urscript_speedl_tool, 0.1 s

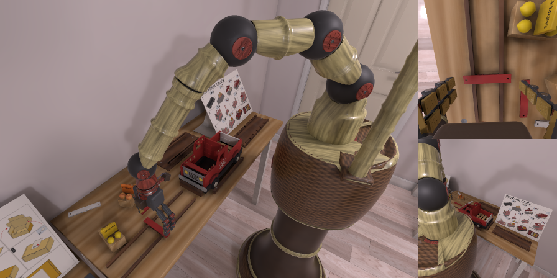R -185 744 486, 0 100 0, -83 0 56, 128. Base. Camera 799, 1 60 80, 100 -1 0

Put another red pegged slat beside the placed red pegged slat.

speedl(in_tool([0.001, 0.001, 0.018, 0.00, 0.00, 0.00]), a=5)
rq_move(9)
set_base([0.000, 0.000, 0.00])
